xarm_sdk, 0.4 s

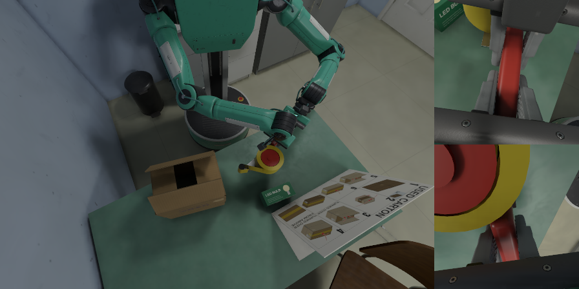R 616 187 885, -14 15 -98, -76 -65 0, 22. L 591 216 887, 48 -57 -67, -76 -65 0, 22. Base. Camera 944 -89 1658, -41 3 -91, 13 99 -3
right.set_servo_cartesian([615.9, 187.2, 884.7, 179.7, 11.9, -49.7])
right.set_gripper_position(168)
left.set_servo_cartesian([591.3, 216.2, 887.3, 179.8, -48.2, -49.5])
left.set_gripper_position(169)
base.move(0.0, 0.0, 0.0)

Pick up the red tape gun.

right.set_servo_cartesian([616.9, 187.3, 884.8, 179.6, 11.9, -49.7])
right.set_gripper_position(462)
left.set_servo_cartesian([590.5, 214.6, 887.5, 179.8, -48.2, -50.0])
left.set_gripper_position(0)
base.move(0.0, 0.1, 0.0)
